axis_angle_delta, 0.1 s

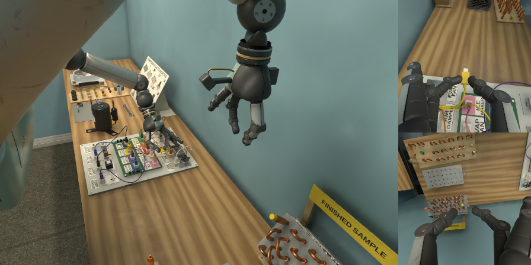R 538 -144 523, 0 0 -100, 0 100 0, 27, tips 0 -23 145, 23 103 129, 0 21 147, -23 103 129. L 503 380 136, 11 -72 -69, -99 -12 -5, 8, tips 0 15 143, 23 -87 141, 0 -11 144, -23 -82 144. Base. Camera 268 -537 807, 34 78 -53, 92 -38 5

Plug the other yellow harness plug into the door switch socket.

right position: 0.0 0.0 0.0; gripper: 2.7; thumb: 0.0 0.0 0.0; index: 0.0 0.0 0.0; middle: 0.0 0.0 0.0; ring: 0.0 0.0 0.0
left position: -3.8 3.4 0.9; rotation: 0.00 0.05 -1.00 12.0; gripper: 0.0; thumb: 0.0 -3.8 -2.7; index: 0.0 -0.1 0.0; middle: 0.0 5.1 -5.0; ring: 0.0 0.0 0.0
base: 0.0 0.0 0.0
